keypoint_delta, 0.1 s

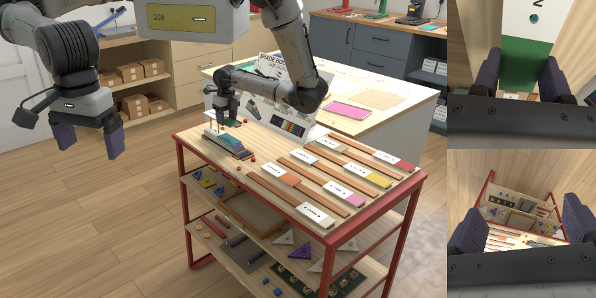R -243 319 569, 0 100 0, -94 0 34, 94. L -4 628 1297, 0 100 -1, 79 1 61, 49. Base. Camera 757, -1 51 86, 100 3 0

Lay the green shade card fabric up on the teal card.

R500500500 L501504498493500494508500505 B500500500
